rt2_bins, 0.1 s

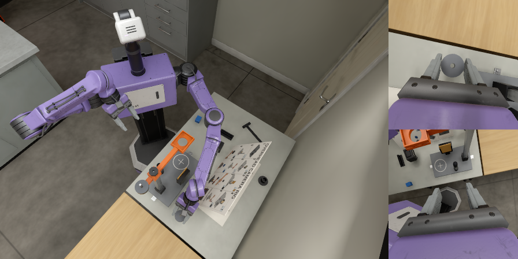R 310 -97 384, 39 25 -89, 53 -85 -1, 60. L 704 -3 74, 34 -48 -81, -81 -58 1, 53. Base. Camera 812 -30 1166, -43 20 -88, 33 94 5

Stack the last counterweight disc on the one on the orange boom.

0 128 128 128 128 128 128 91 121 133 145 124 128 129 137 128 128 128
